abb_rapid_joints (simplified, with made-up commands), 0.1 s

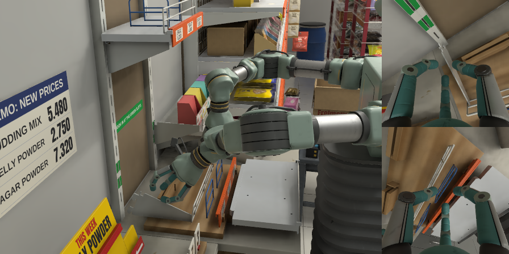R joints 91 22 -92 89 -124 108 32, 530 -85 926, -1 -1 -100, -100 -1 1, 37, tips 0 -26 147, 23 13 146, -23 13 147. L joints 99 34 -120 104 -160 66 -14, 657 179 914, 73 0 -69, -2 -100 -2, 32, tips 0 24 146, 21 -12 147, -21 -12 147. Torso joints 342. Base. Camera 325 1193 1517, 22 -91 -36, -97 -22 -3
T_ROB_R: MoveAbsJ [91.1,22.2,-92.0,89.2,-123.6,107.9,32.0], v10, fine, tool0;
T_ROB_R: g_MoveTo 36.8;
T_ROB_R: Set_thumb [0.0,-26.3,146.6];
T_ROB_R: Set_index [22.9,13.0,146.5];
T_ROB_R: Set_middle [-22.9,13.4,146.6];
T_ROB_L: MoveAbsJ [98.8,33.8,-120.1,103.6,-160.5,66.2,-14.1], v10, fine, tool0;
T_ROB_L: g_MoveTo 32.5;
T_ROB_L: Set_thumb [0.0,24.0,146.3];
T_ROB_L: Set_index [21.3,-12.4,146.8];
T_ROB_L: Set_middle [-20.7,-12.3,146.7];
Set_torso [341.9];
Set_base [0.0,0.0,0.0];

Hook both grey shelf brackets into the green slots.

T_ROB_R: MoveAbsJ [91.1,22.2,-92.0,89.1,-123.6,107.9,32.0], v10, fine, tool0;
T_ROB_R: Set_thumb [0.0,-25.7,146.8];
T_ROB_R: Set_index [22.5,13.1,146.4];
T_ROB_R: Set_middle [-22.6,14.0,146.5];
T_ROB_L: MoveAbsJ [96.3,33.4,-119.6,101.1,-161.3,64.3,-13.5], v100, fine, tool0;
T_ROB_L: g_MoveTo 32.6;
T_ROB_L: Set_thumb [0.0,24.1,146.3];
T_ROB_L: Set_index [21.4,-12.0,146.1];
T_ROB_L: Set_middle [-21.1,-12.2,146.4];
Set_base [0.0,0.2,0.0];
